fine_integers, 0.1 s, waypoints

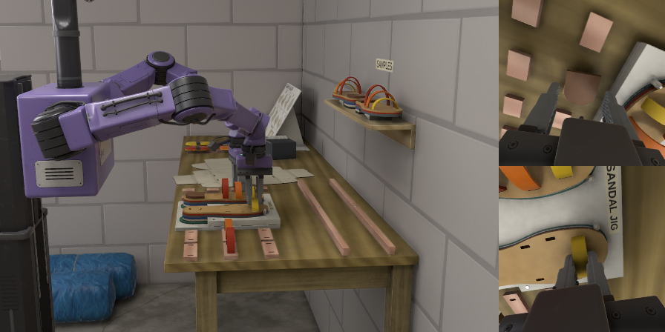R 516 27 66, 1 0 -100, 100 -1 1, 17. L 493 271 47, 0 0 -100, 17 -99 0, 60. Base. Camera 359 -1601 520, 9 97 -21, 100 -9 0
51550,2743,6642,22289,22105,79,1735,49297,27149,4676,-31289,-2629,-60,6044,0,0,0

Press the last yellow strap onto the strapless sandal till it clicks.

51568,2754,6529,22305,22129,-17,33,49568,27237,4501,-31321,-2740,-29,6044,-53,0,-5
